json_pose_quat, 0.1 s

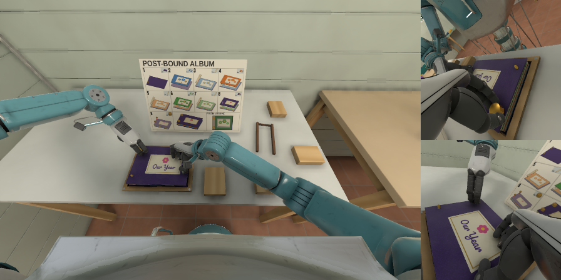R 379 133 865, -29 41 -87, 82 58 0, 29, tips 16 16 107, 16 77 108, 7 44 74. L 430 285 885, 1 -1 -100, 54 84 0, 17, tips 17 -30 124, 23 -62 125, 7 -62 124. Base. Head 0 54. Camera 138 1 1363, 58 0 -81, 0 -100 0
{"right": {"position": [0.379, 0.133, 0.865], "rotation": [0.230, -0.445, -0.857, -0.120], "gripper": 0.029, "thumb": [0.016, 0.016, 0.107], "index": [0.016, 0.077, 0.108], "middle": [0.007, 0.044, 0.074]}, "left": {"position": [0.430, 0.285, 0.885], "rotation": [0.004, 0.283, 0.959, -0.002], "gripper": 0.017, "thumb": [0.017, -0.030, 0.124], "index": [0.023, -0.062, 0.125], "middle": [0.007, -0.062, 0.124]}, "base": [0.000, 0.000, 0.000], "head": [0.001, 0.948]}

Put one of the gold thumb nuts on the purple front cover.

{"right": {"position": [0.378, 0.132, 0.863], "rotation": [0.230, -0.444, -0.857, -0.121], "gripper": 0.028, "thumb": [0.015, 0.017, 0.107]}, "left": {"position": [0.429, 0.283, 0.886], "rotation": [-0.002, 0.505, 0.863, 0.001], "gripper": 0.002, "thumb": [0.016, -0.047, 0.118], "index": [0.022, -0.054, 0.122], "middle": [0.007, -0.057, 0.122]}}
